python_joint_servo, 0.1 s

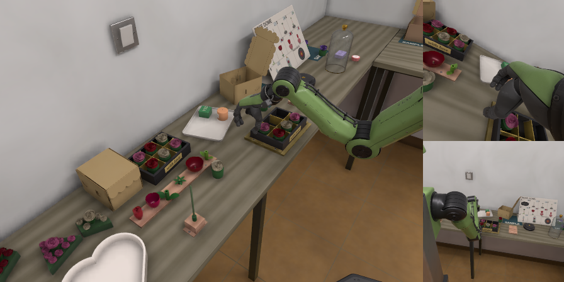R joints 24 13 105 -93 24, 583 -255 103, 5 4 -100, 91 -41 2, 49, tips 15 14 124, 23 79 125, 6 79 125, -10 40 66. Torso joints 687. Base. Camera 384 555 723, 29 -72 -63, -94 -35 -4
arm.servo_j([0.424, 0.220, 1.830, -1.616, 0.419])
arm.gripper.move(0.049)
arm.move_thumb(0.015, 0.014, 0.124)
arm.move_index(0.023, 0.079, 0.125)
arm.move_middle(0.006, 0.079, 0.125)
arm.move_ring(-0.010, 0.040, 0.066)
torso.move(0.687)
base.move(0.000, 0.000, 0.000)

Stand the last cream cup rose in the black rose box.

arm.servo_j([0.470, 0.129, 1.778, -1.589, 0.272])
arm.move_thumb(0.015, 0.015, 0.124)
arm.move_ring(-0.010, 0.040, 0.065)
